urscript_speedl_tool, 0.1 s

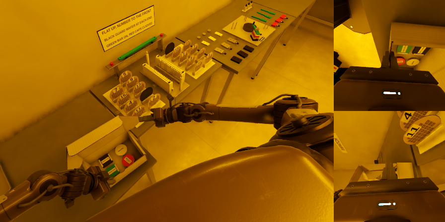R -119 645 380, -94 33 5, 33 91 25, 0. L -231 732 133, 27 94 22, -62 -1 79, 3. Base. Camera 797, 0 83 55, 100 0 0

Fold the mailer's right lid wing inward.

speedl(in_tool([-0.119, -0.042, 0.032, 0.00, 0.00, 0.00]), a=5) # right
rq_move(255) # right
speedl(in_tool([0.000, 0.000, 0.000, 0.00, 0.00, 0.00]), a=5) # left
rq_move(255) # left
set_base([0.000, 0.000, 0.00])
